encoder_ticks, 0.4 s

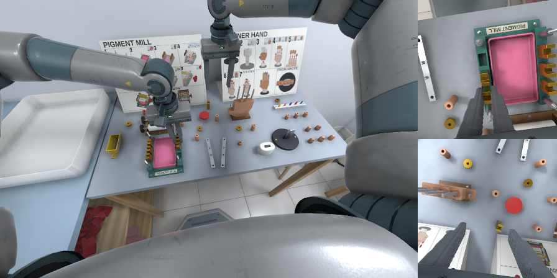R joints 111 30 -106 92 -72 84 -120, 639 -151 146, 0 0 -100, 2 100 0, 80. L joints 102 23 -103 123 -85 77 -83, 459 47 47, 0 0 -100, 1 100 0, 14. Torso joints 605. Camera 127 -14 499, 56 -11 -82, -19 -98 0
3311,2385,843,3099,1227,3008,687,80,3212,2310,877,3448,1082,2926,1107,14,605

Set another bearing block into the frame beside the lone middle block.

3280,2361,829,3083,1207,2976,749,46,3213,2310,877,3451,1077,2925,1105,29,605
